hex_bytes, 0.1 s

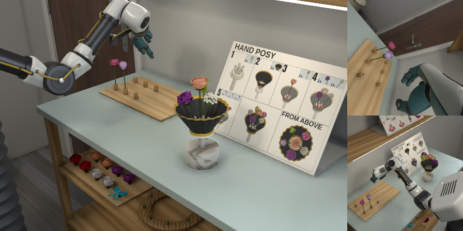R -117 504 1558, 39 86 31, -47 -10 88, 39, tips 15 20 124, 24 74 125, 6 74 125, -10 40 66, -21 39 59. Base. Camera 702, -2 44 90, 100 5 0

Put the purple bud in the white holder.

83C88E8237BC81372698D800800800800800800800800800800800800800800800800800800
